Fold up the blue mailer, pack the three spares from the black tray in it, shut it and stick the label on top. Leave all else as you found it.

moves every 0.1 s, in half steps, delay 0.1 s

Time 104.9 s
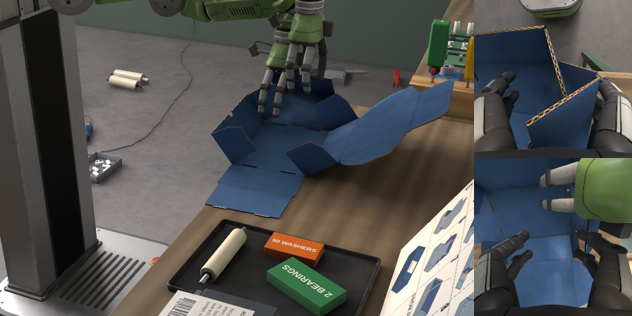C528 R538629592502600500542499591073t518456647i518545646m482544647r482456647e460570581 L525653611492598481541521589118t518567647i518433647m482432647r482574647e460597653

L498498499
R491496478t500505500i500495500m500495500r500505500 L497480508500496500500t500507500i500493500m500494500
R479492438500498500500 L499440523500488500500
R467490404501496503500t500505500i500495500m500495500r500505500 L501408528503486499500i500495500m500495500
R461490390502494505500t500503500i500495500m500495500r500505500 L504392520510488497500
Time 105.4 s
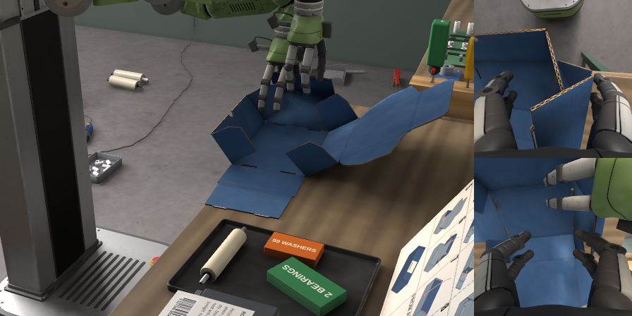C528 R537628587502600500541500591067t518459647i518542646m482541647r482459647e458571579 L525648613492598481537521590126t518573647i518427647m482427646r482574647e459595654

R462494388504494508500t500513498i500481498m500482497r500518497 L510396497515494494500
R466500389504496512500t500502500i500497500m500497500r500503500 L513404468519498494500
R466512394505498516500t500498500i500502500m500503500r500497500 L512426439518500496500
R469524399506500519500i500508501m500508501e519498450 L507456411514500496500e539466441
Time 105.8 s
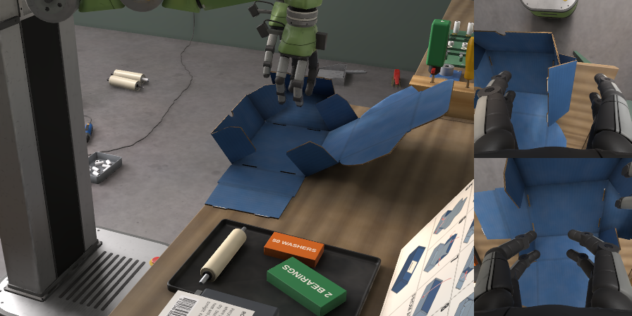C528 R529627564497600503538499593046t518468646i518530646m482530645r482471645e455571568 L527627613497599489533512594126t518574647i518426647m482426647r482574647e462584652

R474526421505500516500 L504488396512500496500
R484514459503500510500 L500512394510500495500
L498536413506500496500
L497574446
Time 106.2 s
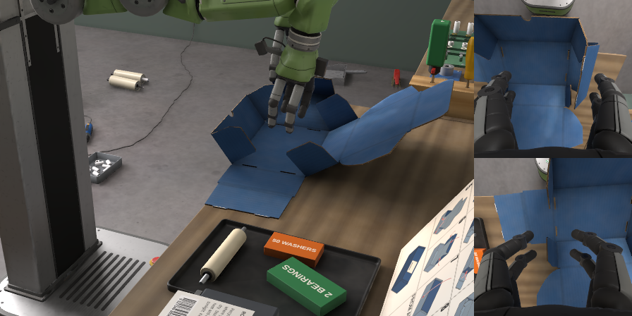C528 R525631548486599507538499593059t518462646i518537647m482537646r482463646e458571560 L529623594499600499533501594126t518574647i518426647m482426647r482574647e469579639

L500598477
L499610496501500498500
L499612502
L499614504
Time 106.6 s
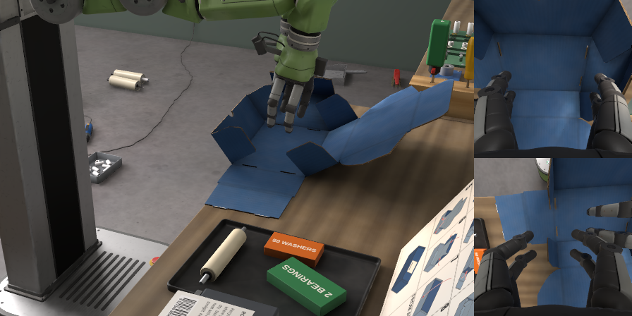C528 R524631548486599506538500593059t518462646i518537647m482537646r482463646e457570560 L529641586500600501533499594126t518574647i518426647m482426647r482574647e470587635

L501598504
L499568504
L499542504
L499532504
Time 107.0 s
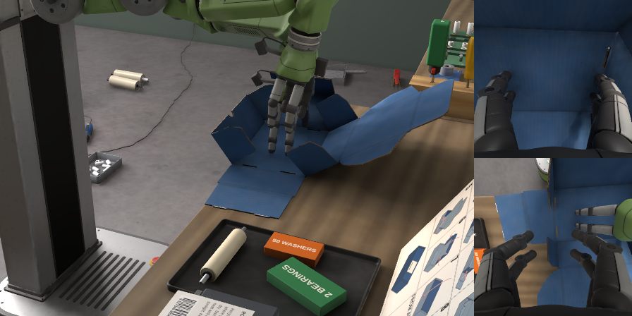C528 R525631548486599506538500593059t518462646i518537647m482537646r482463646e457570560 L530660586500600502533499594126t518574647i518426647m482426647r482574647e470594635

L496532505
L496532505
L490532505504500501500t501499500
L474532508504502501500i500502501r500499500
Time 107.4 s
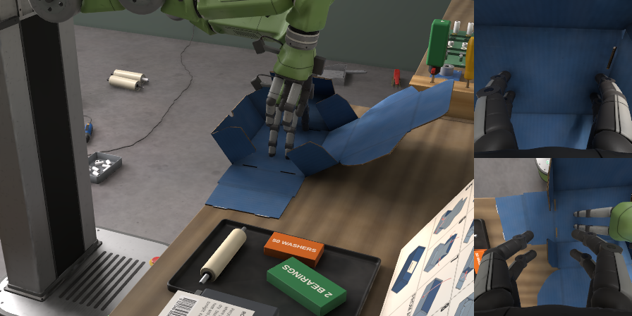C528 R524631549486599506538500593059t518462646i518537647m482537646r482463646e458570560 L530662586501600500533500594126t518575646i518425646m482426646r482575647e471595635

L458532513504506501500
L444532517504508501500
L446532517506508502500t501497502r500498501
hold
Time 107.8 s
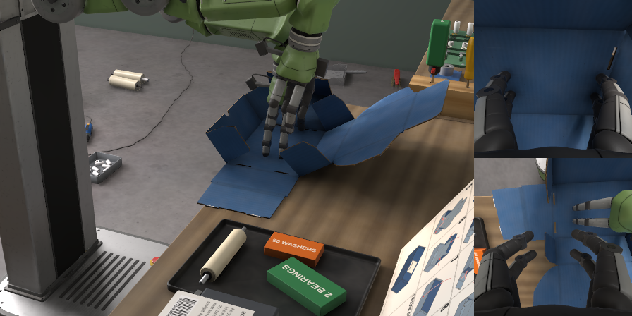C528 R525632548486599506538500593059t518462646i518537647m482537646r482463646e458570560 L526662586502600499536500593126t518576646i518425646m482426646r482575646e466596637

Lt501497502m500501501r500497501
Li500503502
Lt501496501i500504502
R500500500
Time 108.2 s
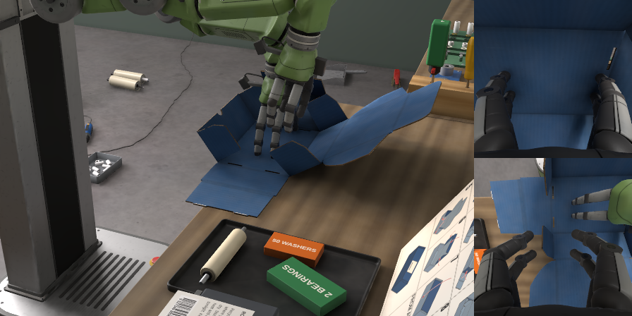C528 R524631548486599506538500593059t518462646i518537647m482537646r482463646e458570560 L523662586502600500538500593126t518575647i518424646m482425647r482575646e465597638

R500500500
R502500501 Lt502496501
R502500501 Li500505501m500502500
Li500505502
Lt502495502i500506502
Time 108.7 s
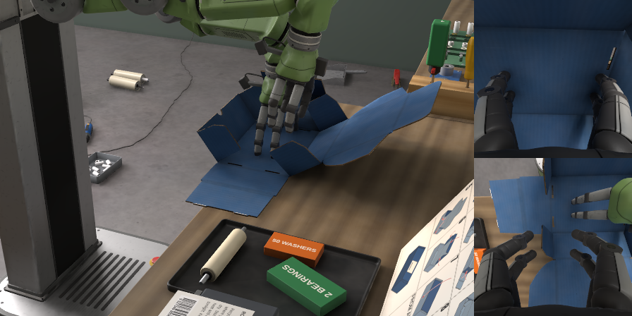C528 R525631548486599506538500593059t518462646i518537647m482537646r482463646e458570560 L523662586501600499538500593126t518575646i518424646m482425647r482575646e465597638

Lr500497502
R500502500
R503520499501500503500 L492526506506500500500t502494503i500507503m500503502r500496502
R505544498501500504500 L499522502511498499500
R506558494502500505500e520532492 L499522502i500508503e506498487
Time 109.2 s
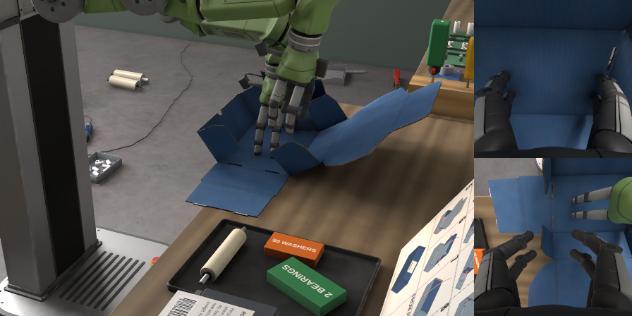C528 R525633548485599507538500593059t518462646i518537647m482537646r482463646e459571560 L523662586501600500538499593126t519574646i518424646m482425646r482575647e465597638

R506558494502500505500 L499522502509498499500t500496502
R506538496 Lm500504502
R503514497 Lt499497501i500509504m500505502
Lt499498500
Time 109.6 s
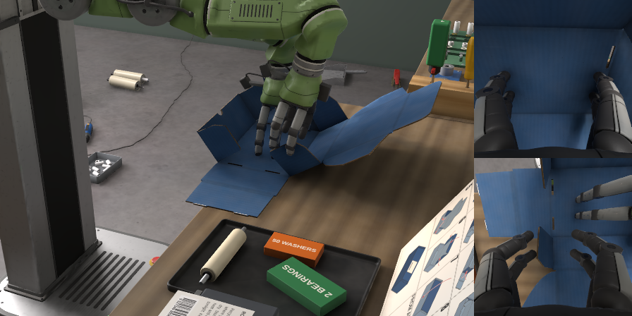C528 R526644548481598508538500593060t518462646i518537647m482537646r482463646e463575559 L524661586501600501538499592126t520572648i518424646m482425646r482573647e466596637

Lt498498500r500499500
Li500509503
Lt498499500m500505502
R501502498 Li500510503
R503502497
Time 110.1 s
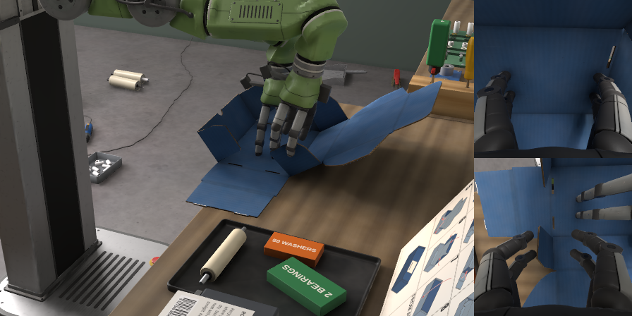C528 R526644548482598508538500593060t518462646i518537647m482537646r482463646e462576559 L524661586501600501538499592126t518573647i518425646m482425646r482573647e466596637

Lt500499500r500499500
L496524505510498497500
Lt500500501i500510504m500505502
Lt500500501
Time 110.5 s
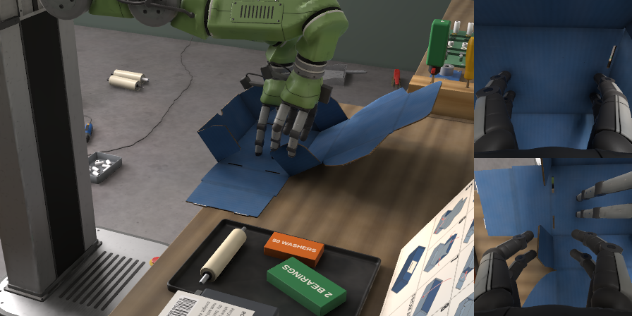C528 R526644547482598508538500593060t518462646i518537647m482537646r482463646e463576558 L524661586501600500539499592126t518573647i518425646m482426647r482574646e466596637

Rt500513500i500487500m500488501r500512501
R500502500m500485499r500514499 Lr500499501
Rt500511500m500484498r500516498 Lt499500500
Rm500484496r500516497 Lr500500501
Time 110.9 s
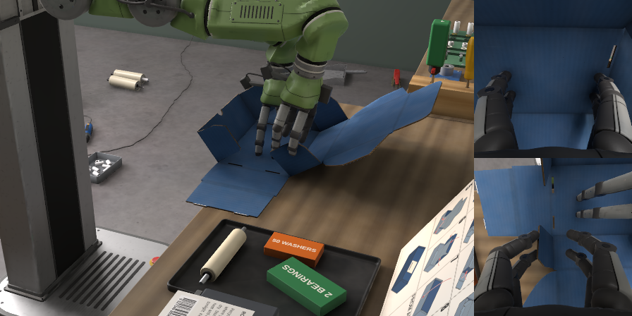C528 R526644547482598508538500593039t518473647i518527647m482527646r482473646e463576558 L524661586501600500539499592126t519573647i518426647m482426647r482574647e466596637

Rm500485497r500514497 Lt499500499
Rm500487497r500513497
Rm500487497r500513497 Lt500500499
Rm500488497r500512497 Lr500500499
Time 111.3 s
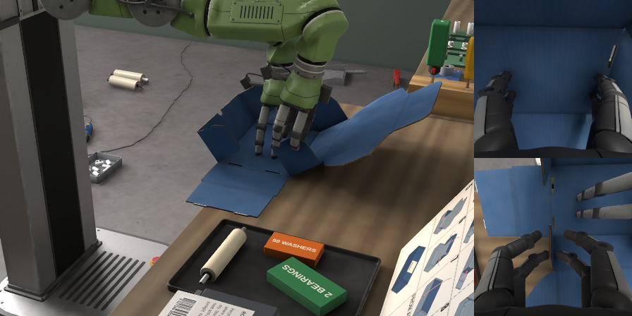C528 R526644547482598508538500593034t518475647i518525647m482510643r482488643e463576558 L524661586501600500539499592126t518574646i518426647m482426647r482574647e466596637

Rm500489497r500512497 Lm500504501
Rm500487495r500513495
hold
Rm500487494
Lt500500501
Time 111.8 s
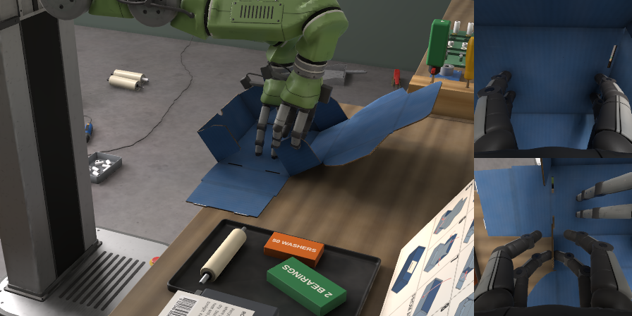C528 R526644547482598508538500593034t518475647i518525647m482506643r482492643e463576559 L524661586501600500539500592126t518574646i518426647m482426646r482574646e466596637

Rr500513494 Li500510504
hold
R498502499
Lt501500500i500510503
Lr500500501
hold
